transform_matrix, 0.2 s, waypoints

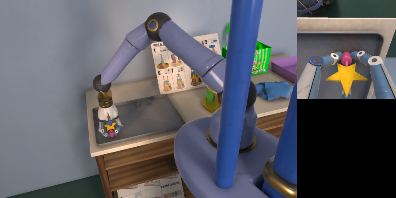R 493 280 24, 0 0 -100, 70 71 0, 22, tips 0 -19 147, 16 10 147, -16 9 147. Base. Camera -363 517 711, 76 -39 -52, -50 -86 -7
matrix: -0.710 0.705 0.000 0.493 0.705 0.710 0.004 0.280 0.003 0.003 -1.000 0.024; gripper: 0.022; thumb: 0.000 -0.019 0.147; index: 0.016 0.010 0.147; middle: -0.016 0.009 0.147
base: 0.000 0.000 0.000

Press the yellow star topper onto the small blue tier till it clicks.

matrix: -0.703 0.712 0.005 0.493 0.712 0.703 -0.001 0.280 -0.004 0.003 -1.000 0.026; gripper: 0.005; thumb: 0.000 -0.010 0.143; index: 0.004 0.003 0.141; middle: -0.005 0.002 0.141
base: 0.001 0.000 0.000
